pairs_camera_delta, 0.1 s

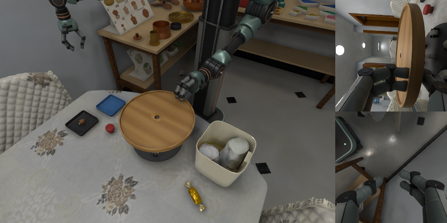R -493 -353 988, 2 66 75, -96 21 -16, 32, tips 0 -25 146, 12 23 147, -12 24 147. L 28 -52 650, -69 55 -47, 2 66 75, 7, tips 0 45 146, 12 21 116, -12 21 116. Base. Camera 611, -1 -66 -75

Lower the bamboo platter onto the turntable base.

R: position x=+1 y=-1 z=+0 grip=-1 thumb thumb_x=+0 thumb_y=+0 thumb_z=+0 index index_x=+0 index_y=+0 index_z=+0 middle middle_x=+0 middle_y=+0 middle_z=+0 | L: position x=-4 y=+27 z=+26 rotation rx=-0.3 ry=-0.4 rz=+0.4 grip=-7 thumb thumb_x=+0 thumb_y=-18 thumb_z=-2 index index_x=+0 index_y=+4 index_z=-5 middle middle_x=+0 middle_y=+4 middle_z=-6 | base forward=+0 left=+0 turn_left=+0.0
